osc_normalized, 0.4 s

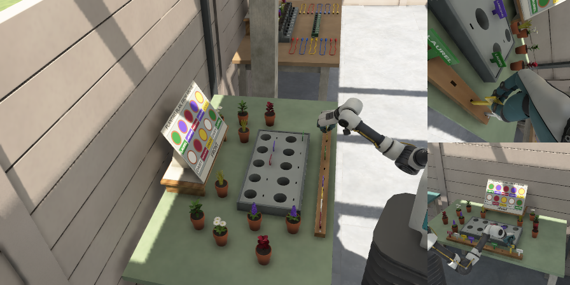R 541 -465 52, 12 -48 -87, 94 34 -6, 0, tips 15 39 124, 24 52 126, 6 54 125, -10 40 63, -21 40 57. Base. Camera 49 994 1161, 50 -61 -61, -81 -57 -9

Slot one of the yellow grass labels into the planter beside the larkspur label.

[0.232, 0.126, 0.362, 0.013, -0.024, 0.001, 1.00, 0.000, 0.000, 0.000, 0.000, 0.000, 0.000, 0.002, -0.006, -0.001, 0.000, 0.000, -0.025, -0.002, 0.000, -0.010, 0.000, 0.000, 0.000]
